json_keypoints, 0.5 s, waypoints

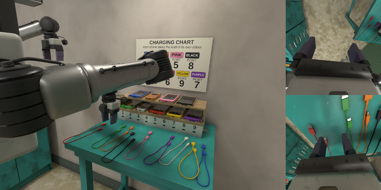R 472 8 56, 0 0 -100, 1 -100 0, 47. L 400 365 357, 0 1 -100, 16 -99 -1, 94. Base. Camera -54 -552 383, 80 54 -24, 56 -82 3
{"right": {"points": [471.9, 8.4, 175.8, 471.7, 41.7, 55.7, 472.3, -25.6, 55.9]}, "left": {"points": [400.5, 364.9, 477.1, 409.3, 309.2, 356.8, 391.2, 421.7, 357.4]}, "base": [0.0, 0.0, 0.000]}

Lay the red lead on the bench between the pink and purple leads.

{"right": {"points": [446.0, 59.5, 164.7, 448.3, 94.7, 44.6, 443.9, 23.7, 44.8]}, "left": {"points": [400.0, 365.1, 477.9, 408.9, 309.4, 357.6, 390.8, 421.9, 358.2]}, "base": [-0.1, 0.0, 0.000]}
